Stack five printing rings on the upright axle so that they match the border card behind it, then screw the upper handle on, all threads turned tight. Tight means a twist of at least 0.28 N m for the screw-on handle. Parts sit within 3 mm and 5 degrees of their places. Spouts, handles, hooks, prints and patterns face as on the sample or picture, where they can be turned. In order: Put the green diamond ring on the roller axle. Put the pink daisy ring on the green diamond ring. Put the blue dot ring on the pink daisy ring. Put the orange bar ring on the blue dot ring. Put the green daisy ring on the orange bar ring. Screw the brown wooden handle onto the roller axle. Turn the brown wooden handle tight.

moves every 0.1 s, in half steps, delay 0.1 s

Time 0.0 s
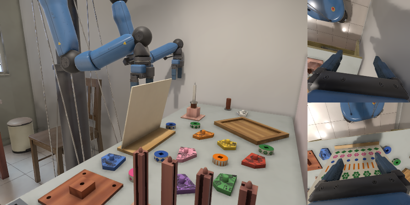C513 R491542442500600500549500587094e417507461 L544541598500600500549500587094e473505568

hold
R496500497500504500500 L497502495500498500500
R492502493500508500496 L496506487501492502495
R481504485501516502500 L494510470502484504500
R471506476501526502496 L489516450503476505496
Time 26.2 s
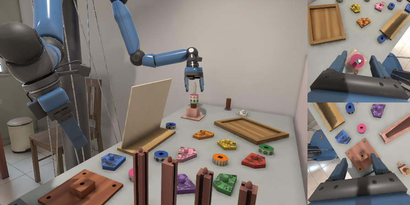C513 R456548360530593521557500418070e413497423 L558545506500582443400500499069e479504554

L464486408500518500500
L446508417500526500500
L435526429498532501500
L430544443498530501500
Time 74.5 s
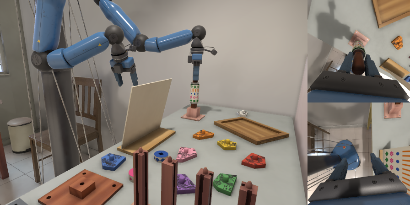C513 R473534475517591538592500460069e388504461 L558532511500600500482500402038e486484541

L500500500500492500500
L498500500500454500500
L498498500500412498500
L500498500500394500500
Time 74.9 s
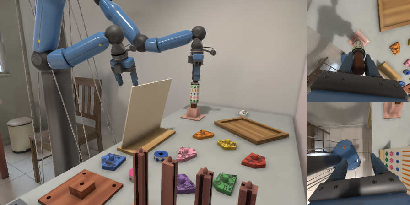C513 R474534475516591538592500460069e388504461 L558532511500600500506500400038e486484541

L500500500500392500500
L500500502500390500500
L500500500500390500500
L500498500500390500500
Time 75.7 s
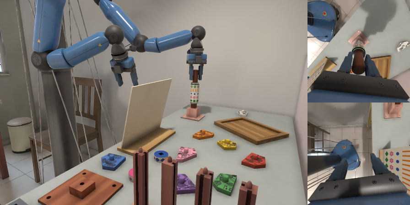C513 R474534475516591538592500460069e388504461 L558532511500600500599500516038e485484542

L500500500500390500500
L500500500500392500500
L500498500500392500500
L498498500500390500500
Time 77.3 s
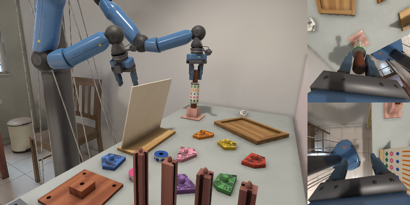C513 R474534475516591538592500460069e388504461 L558532511500600500407500464038e485484542

L500500500500400500500
L500500500500436500500
L498498500500486500500
L500498500500544500500
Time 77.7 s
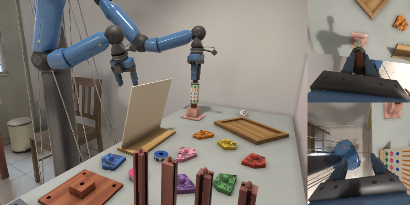C513 R474534475516591538592500460069e388504461 L558532511499600500442500418028e485484542

L500498500500588500500
L500498500500606500500
L500500500500610500500
L500500500500610500500
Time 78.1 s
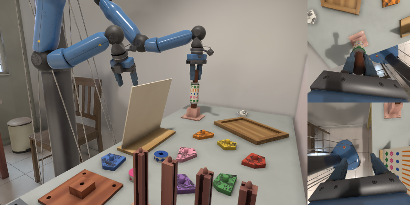C513 R474534475516591538592500460069e388504461 L558532511500600500405500470028e485484542

L500500502500608500500
L500500502500610500500
L500500500500610500500
L500500500500610500500
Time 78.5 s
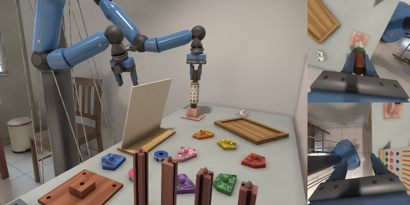C513 R474534475517591538592500460069e388504461 L558532511500600500414500551028e485484542

L500500500500610500500
L500500502500610500500
L500500502500610500500
L500500500500610500500
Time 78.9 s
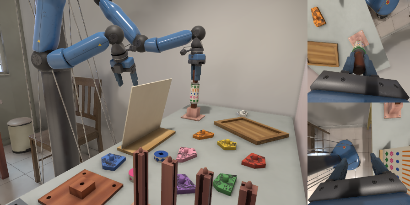C513 R474534475516591538592500460069e388504461 L558532511500600500480500598028e485484542

L500500500502608500500
L500500500502608500500
L500500502500610500500
L500500502500610500500
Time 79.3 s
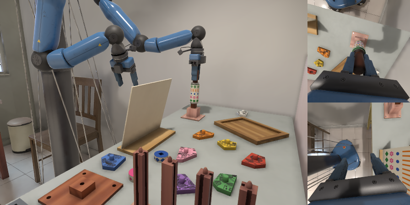C513 R474534475517591538592500460069e388504461 L558532511500600500559500581028e485484542

L500500500502610500500
L500500500502610500500
L500502502500610500500
L500502502500610500500
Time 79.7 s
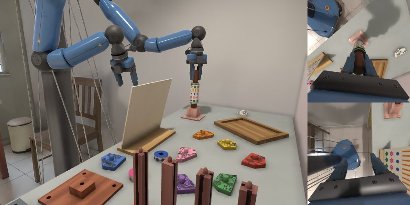C513 R474534475517591538592500460069e388504461 L558532511499600500599501510028e485484542

L500502500502610498500
L500502500502610498500
L500502500500610500500
L502502502500610500500
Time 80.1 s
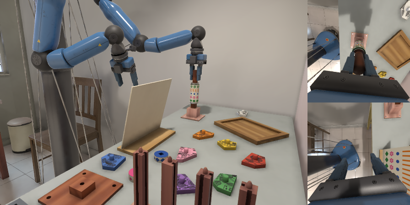C513 R473534475517591538592500460069e388504461 L558532511500600500574500433028e485484542

L500502500500610500500
L500502500500608498500
L500502500500602498510
L500502500500564500500
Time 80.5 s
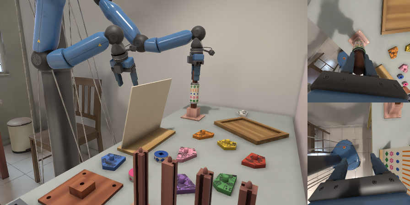C513 R473534475517591538592500460069e388504461 L558532511500600500501500400028e485484542

L500502500500522500500
hold
hold
hold
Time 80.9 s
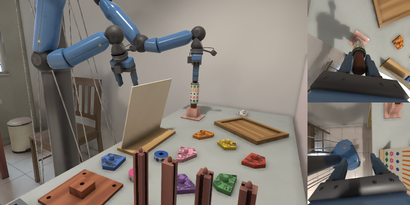C513 R474534475516591538592500460069e388504461 L558532511500600500482500402038e485484542

L500498500
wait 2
L500500500500454500500
L500500500500408500500
L500498500500392500500
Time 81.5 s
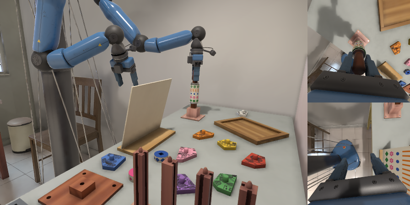C513 R474534475516591538592500460069e388504461 L558532511500600500506500400038e485484542

L500498500500390500500
L500500500502390500500
L500500500502390500500
L500498500500390498500
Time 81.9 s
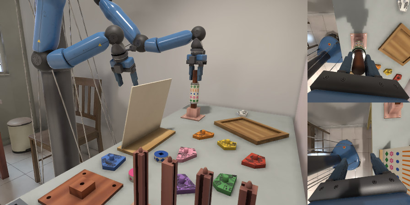C513 R474534475516591538592500460069e388504461 L558532511499600501578501438038e485484542

L500498500500392498500
L500500500500392500500
L500500500500390500500
L500500500500390500500
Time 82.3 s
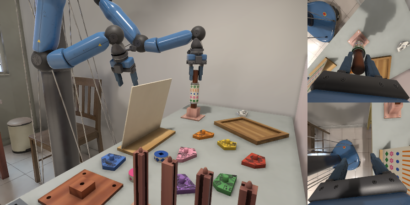C513 R474534475516591538592500460069e388504461 L558532511500600500599500516038e485484542

L498500500500390500500
L498498500500390500500
L500498500500390500500
L500500500500392500500
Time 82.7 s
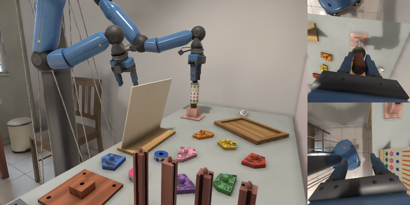C513 R474534475516591538592500460069e388504461 L558532511500600501554500584038e485484542

L500500500500392500500
L500498500500390500500
L500498500500390498500
L500500500500390498500
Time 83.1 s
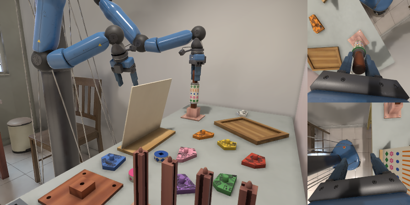C513 R474534475516591538592500460069e388504461 L558532511500600500474499596038e485484541

L498500500500390500500
L500498500500390500500
L500498500500392500500
L500500500500392500500
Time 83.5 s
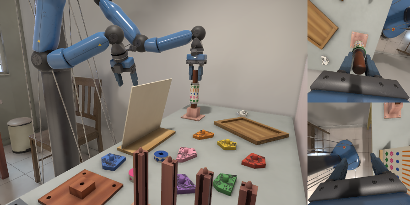C513 R474534475517591538592500460069e388504461 L558532511500600501411500545038e485484541

L500500502500390500500
L500498500500390498500
L500498500500390498462
L498500500500390500500
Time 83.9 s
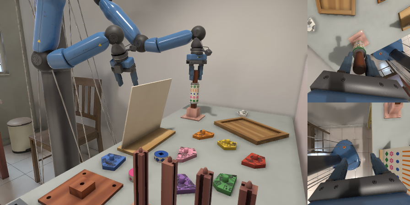C513 R474534475516591538592500460069e388504461 L558532511500600500407500464038e485484542

L498500500500398500500
L500500500500438500500
L500500500500486500500
L500500500500542500500
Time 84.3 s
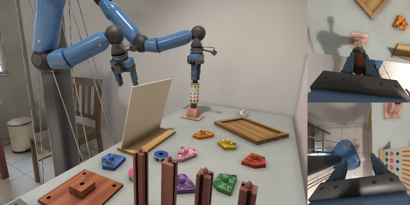C513 R474534475517591538592500460069e388504461 L558532511500600500442500419028e485484542

L500500500500588500500
L500500500500608500500
L500500500500610500500
L500500500500610500500
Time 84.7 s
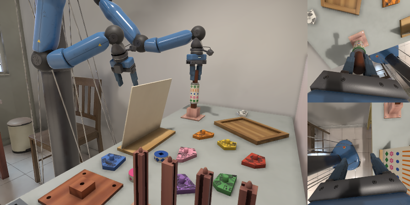C513 R474534475516591538592500460069e388504461 L558532511500600500405500470028e485484542

L500500500500608500500
L500500500500608500500
L500500502500610500500
L500500502500610500500
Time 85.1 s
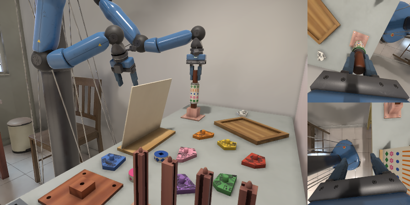C513 R474534475517591538592500460069e388504461 L558532511500600500414500550028e485484542

L500502500500610500500
L500502500502610500500
L500502500502610500500
L500502502500610500500
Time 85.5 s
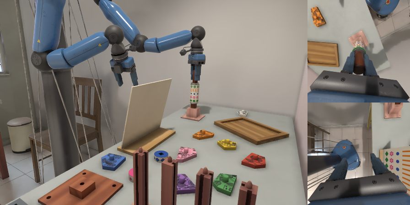C513 R473534475517591538592500460069e388504461 L558532511500600500480500598028e485484542

L500502502500610500500
L500502500502610500500
L500502500502608500500
L500502502502608500500
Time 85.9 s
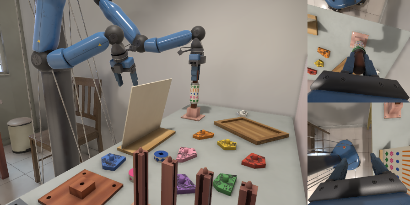C513 R473534475517591538592500460069e388504461 L558532511500600500559500580028e485484542

L502502502502610500500
L502502502502610500500
L500502502500610500500
L500502502500610500500
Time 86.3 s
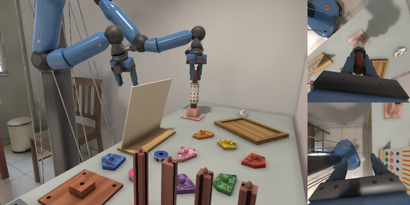C513 R473534475517591538592500460069e388504461 L558532511500600500600500510028e485484542

L500502500502610500500
L502502500502610500500
L502502502500608500500
L500502502500608500500
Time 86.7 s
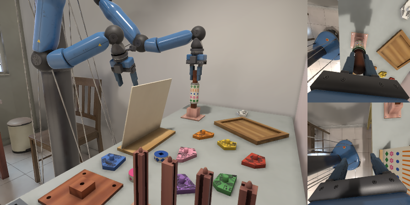C513 R473534475517591538592500460069e388504461 L558532511499600500574500433028e485484542

L500502500500610498500
L500504500500610500500
L502504500500602500500
L500504500500564500500
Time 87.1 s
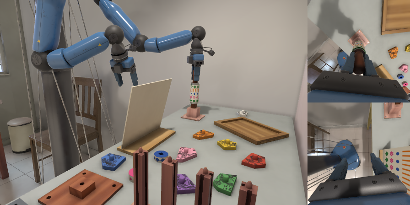C513 R473534475517591538592500460069e388504461 L558532511499600500501500400028e485484542

hold
L500504500500504500500
hold
hold
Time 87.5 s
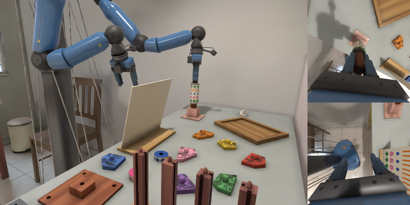C513 R473534475517591538592500460069e388504461 L558532511500600500481500402028e485484542

L500504500500498500510
hold
hold
L502502500
L502498500500492498500
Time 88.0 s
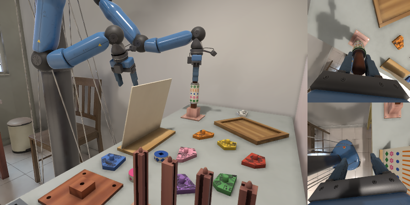C513 R474534475516591538592500460069e388504461 L558533511499600500482500402038e485484542

L500498500500454498500
L498498500500412500500
L498498500500394500500
L500500500500390500500
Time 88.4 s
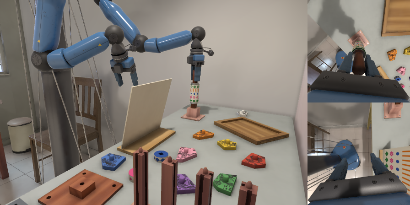C513 R474534475517591538592500460069e388504461 L558533511500600500527500404038e485484542

L500500500500390500500
L500500500500390500500
L500498500500392500500
L500498500500390500500
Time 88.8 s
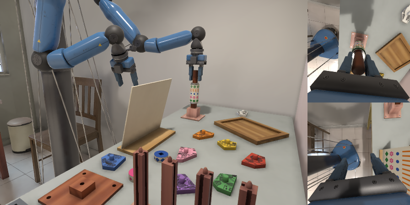C513 R474534475516591538592500460069e388504461 L558533511500600500589500455038e485484542

L500498500500390500500
L500500500500392500500
L500500500500392500500
L500500500500390500500
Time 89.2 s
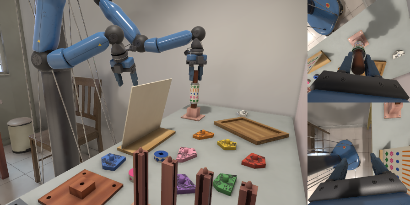C513 R474534475516591538592500460069e388504461 L558533511500600500593500536038e485484542

L500498500500390500500
L498498500500390500500
L498500500500390500500
L500500500500390500500
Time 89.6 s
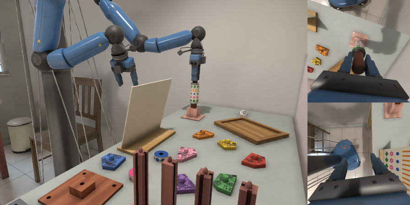C513 R474534475516591538592500460069e388504461 L558532511500600500535500594038e485484542

L500500500500390500500
L500498500500392500500
L500500500500392500500
L500498500500390500500
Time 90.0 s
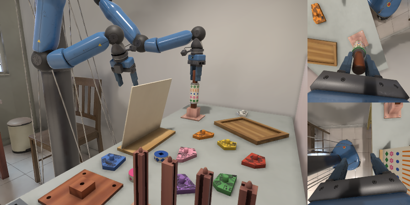C513 R474534475516591538592500460069e388504461 L558532511500600500455500589038e485484542

L500498500500390500500
L500498500500390498500
L500500500500390498500
L498500500500390500500
